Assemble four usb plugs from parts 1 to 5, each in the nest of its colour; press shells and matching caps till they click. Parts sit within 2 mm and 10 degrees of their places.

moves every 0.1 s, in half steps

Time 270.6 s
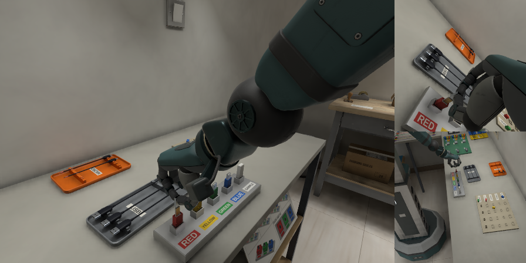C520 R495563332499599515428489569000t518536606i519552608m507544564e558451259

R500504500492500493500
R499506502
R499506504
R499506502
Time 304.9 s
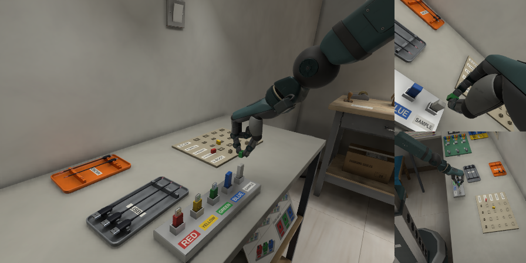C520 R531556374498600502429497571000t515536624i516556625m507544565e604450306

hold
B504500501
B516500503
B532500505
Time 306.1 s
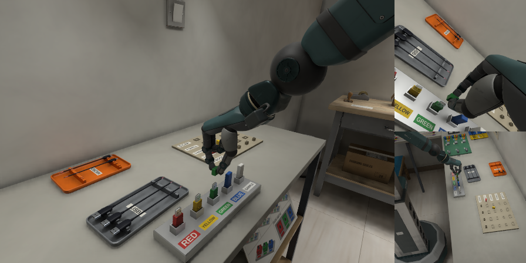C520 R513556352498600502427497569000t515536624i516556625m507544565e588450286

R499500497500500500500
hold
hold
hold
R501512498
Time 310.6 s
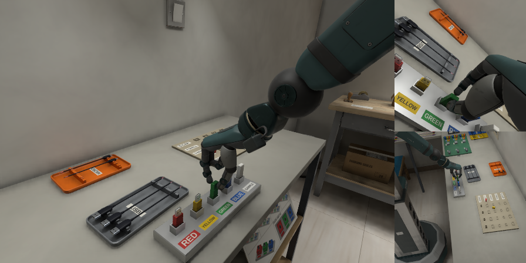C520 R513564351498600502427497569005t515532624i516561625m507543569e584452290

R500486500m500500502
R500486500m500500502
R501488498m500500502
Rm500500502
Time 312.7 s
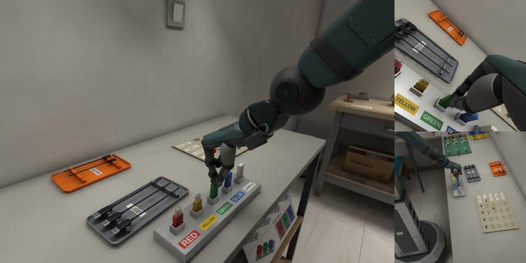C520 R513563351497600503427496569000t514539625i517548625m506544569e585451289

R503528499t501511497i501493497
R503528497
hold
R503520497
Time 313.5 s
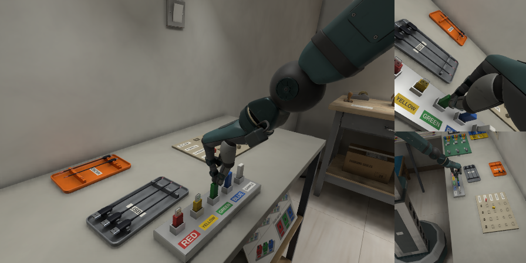C520 R513562351498600502427497568000t514538625i517547624m506544569e585451288

Rt501505499i499503501m500500502
Rm500500503
Rt501505499m500500504
Rt501510497i501493498m500500502
Rt502512496i502491497m500500499
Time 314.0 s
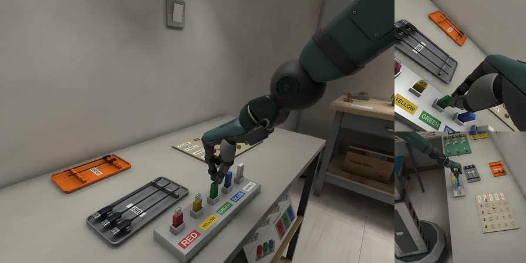C520 R513561351498600502427497568000t514540625i517550625m506544573e586451288

Rt501511497i501492498m500500497
Rt502508497i501494498
Ri501495498m500500497
Rt501504498i501497499
Rt501505498
R500498500
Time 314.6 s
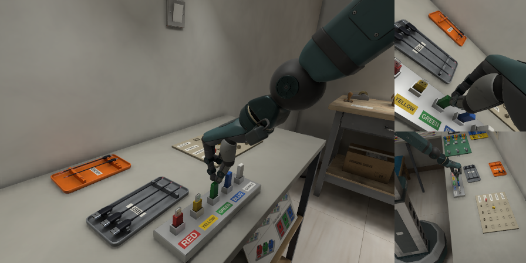C520 R513561351498600502427497568000t514541624i517552626m506544568e586451288

R496484499500498500500t501501499i500499499m500500501
R490468499501496498500t501493500i499507501m500500503
R461472496503488497500t500487500i498514500m500500505
R427488494506478495500t500487500m500500505
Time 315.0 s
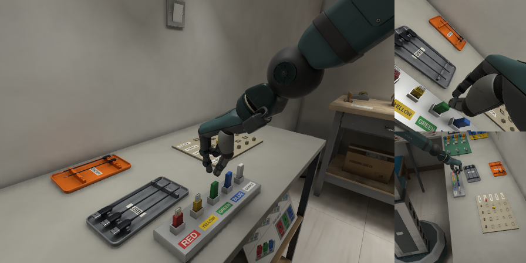C520 R510556351499600503424497565000t515535624i516558626m506544571e586451287

R402498492508472494500m500500502
R394500490508470494500t500497500m500500501
R391500487508472494500
R389500486508472494500
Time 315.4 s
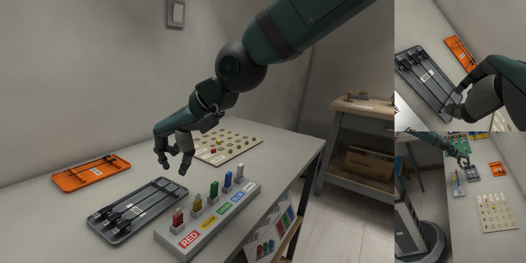C520 R488556350503600509412498547012t514527624i515566626m506544574e574455292

R391500487509472497500
R393500487509474497500
R393500487509476497500
R395502486508476496500
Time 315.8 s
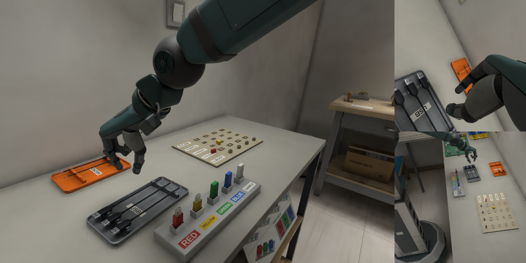C520 R465556348504599516404499529012t515527624i515566626m506544574e560464296

R409502488507480498500
R428500490507484498500
R458498493t501501500
R485500495
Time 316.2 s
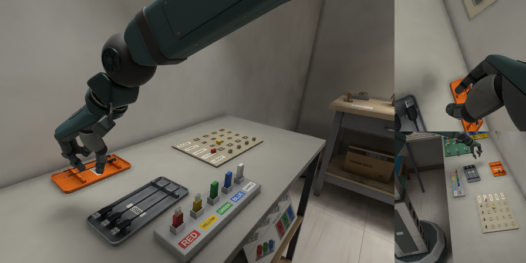C520 R450556346505598521402501518012t515528624i515566626m506544574e550471298

R498498499501500503500
hold
hold
B497500500
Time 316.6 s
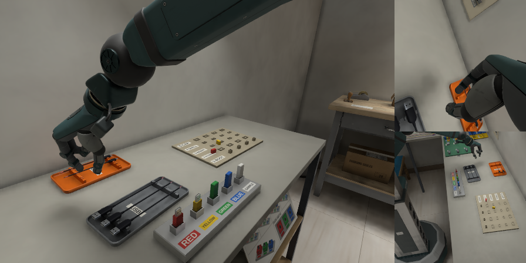C520 R449556346504598521402500518011t515528624i515566626m506544574e550471297

B490500500
R502500501 B480500500
B471500500
B464500499
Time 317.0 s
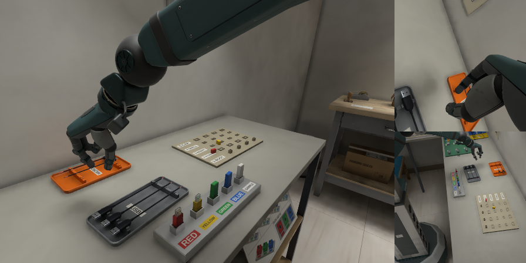C520 R454556352504598521402500517011t515528624i515566626m506544574e555471303

B457500499
B450500499
B444500499
B439500499
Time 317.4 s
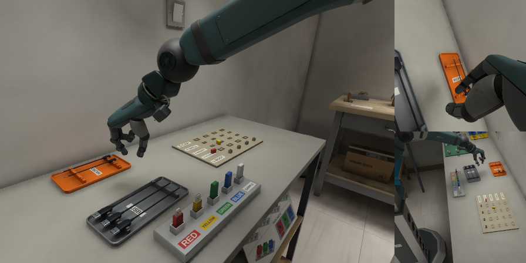C520 R468556368504598521402500518011t515528624i515566626m506544574e568471320

B435500500
B432500500
B430500500
B429500499
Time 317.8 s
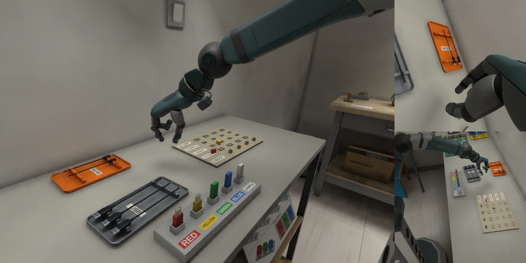C520 R486556391504598521402500518011t515528624i515566626m506544574e587471342

B430500499
B432500499
B434500500
B437500500
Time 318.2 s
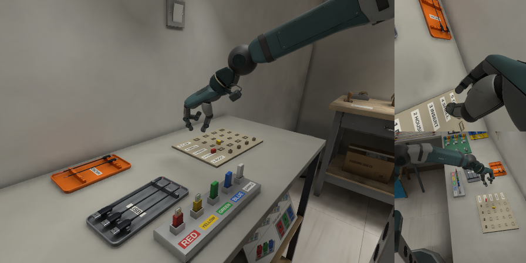C520 R505556414504598521402500518011t515528624i515566626m506544574e606471365

B442500500
B449500499
B455500499
B462500500
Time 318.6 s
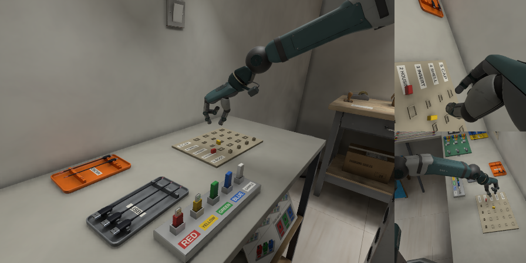C520 R520556432504598521402500518011t515528624i515566626m506544574e620471383

B469500500
B477500500
B486500500
hold
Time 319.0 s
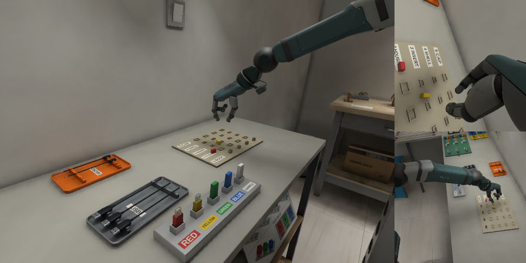C520 R527556441504598521402500518011t515528624i515566626m506544574e627471391

hold
hold
hold
R500504500
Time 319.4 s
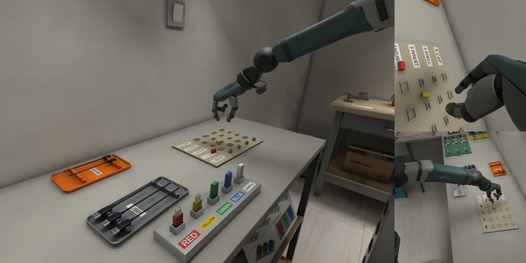C520 R526556440504598521402500518011t515528624i515566626m506544574e627471391

R494524492500498500500
R490546486
R488558486500498500500
R488560486500496500500
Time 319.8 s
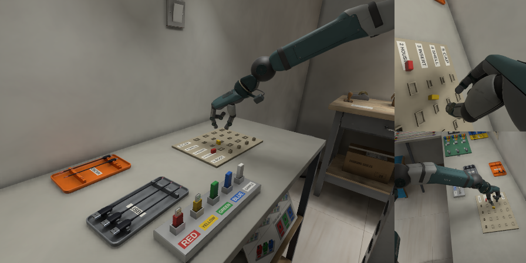C520 R524565438503598521401500517011t515528624i515566626m506544574e624474392

R493554489
R496544492
R499532497
R501522498
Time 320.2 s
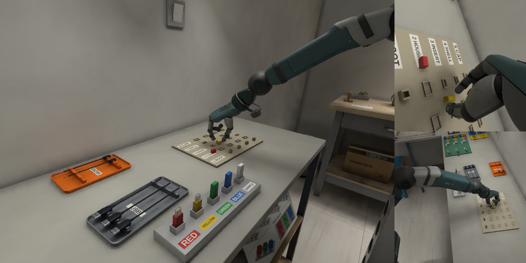C520 R523574437503598521401500515011t515528624i515566626m506544574e620478392

R500512500
hold
hold
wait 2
Rt500504500i500495500
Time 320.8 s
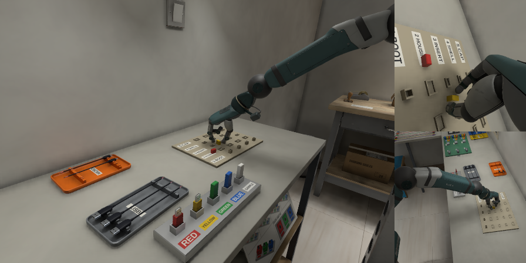C520 R523576437503598521401500515011t515528624i515566626m506544574e620479393

hold
Rt500504500i500495500
Rt500504500i501496500
hold
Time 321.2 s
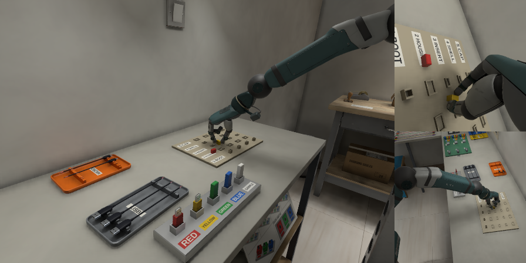C520 R523576437503598521401500515004t516533624i516560626m506544574e620479393

Ri500499500
Rt500503499i500495498m500500499
Rt500502500i500498499m499500500
Rt500503499i501496499
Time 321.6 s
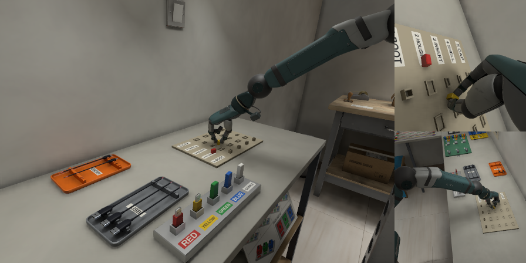C520 R523576437503598521401500515000t516535624i516557625m506544574e620479393

Rt500505498i501494498m500500497
hold
hold
Rt500505499m500500497
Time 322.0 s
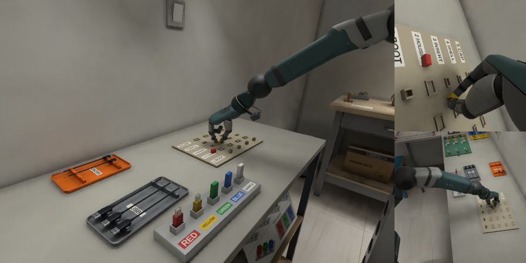C520 R523576437503598521401500515000t516536623i516556625m506544571e620479393

Rm500500497
Rm500500497
hold
Rm500500497
